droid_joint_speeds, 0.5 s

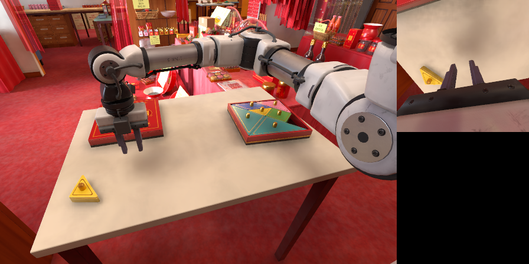R joints 5 91 -88 108 -88 92 -75, 553 363 90, -1 -1 -100, -4 -100 1, 30. Torso joints 612. Base. Camera 123 294 441, 77 -21 -61, -27 -96 -1

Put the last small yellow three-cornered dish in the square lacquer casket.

[-0.63, 0.02, -0.03, -0.51, -0.01, -0.03, 0.08, 0.73, 0.000, 0.000, 0.000, 0.000]
